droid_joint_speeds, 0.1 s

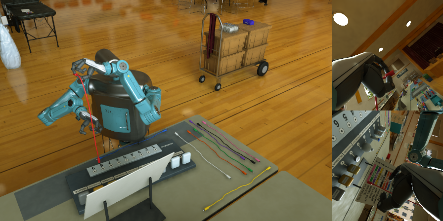R joints 69 29 -52 131 48 -62 -40, 468 20 309, 84 29 -45, -31 95 3, 29, tips 16 16 107, 16 77 108, 6 43 74. L joints 105 19 -32 101 47 -65 33, 517 23 679, 69 -58 -44, -34 28 -90, 2, tips 18 -34 107, 20 -56 108, 6 -45 63. Torso joints 279. Base. Camera 1539 774 1244, -81 -25 -53, -30 96 0

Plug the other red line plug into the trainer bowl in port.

[0.02, -0.05, -0.06, 0.04, -0.05, -0.01, -0.05, 0.70, 0.000, 0.000, 0.000, 0.000, 0.000, 0.000, 0.000, 0.000, 0.000, 0.00, 0.00, 0.00, 0.00, 0.00, 0.00, 0.00, 0.99, 0.013, 0.002, 0.002, 0.000, 0.000, 0.000, 0.000, 0.000, 0.000, 0.000, 0.000, 0.000, 0.00]
